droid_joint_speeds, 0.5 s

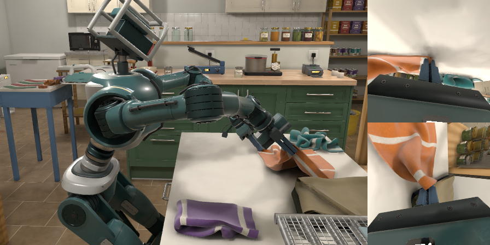R joints 109 33 -112 103 -123 59 -11, 596 -111 920, 71 7 -70, 69 7 72, 3. L joints 99 51 -115 112 49 -44 -117, 549 183 819, 63 -21 -75, 32 95 -1, 4. Torso joints 277. Base. Camera 300 -1148 1312, -5 96 -28, 100 5 0

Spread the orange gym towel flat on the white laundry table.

[0.04, 0.02, 0.02, 0.00, 0.06, 0.02, -0.06, 0.98, 0.15, 0.03, 0.03, 0.02, 0.23, -0.03, -0.17, 0.99, 0.000, 0.000, 0.000, 0.000]
